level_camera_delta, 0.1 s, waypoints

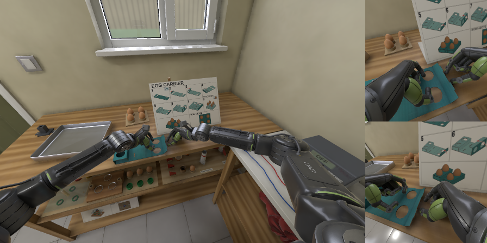R -76 504 472, -68 71 -19, -26 0 97, 9, tips 15 30 124, 16 64 126, 6 43 74, -10 41 66, -21 39 60. L -154 501 451, 48 86 13, 26 0 -96, 18, tips 17 -24 107, 18 -70 107, 6 -44 65, -10 -42 57, -22 -41 52. Base. Camera 519, 0 61 79, 100 0 0

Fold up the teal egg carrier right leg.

R500500500501500500501t500499500i500500500m500500500r500500500l500500500 L475492493500500500501t500500500i500500500m500500508r500501505l500502504 B500500500
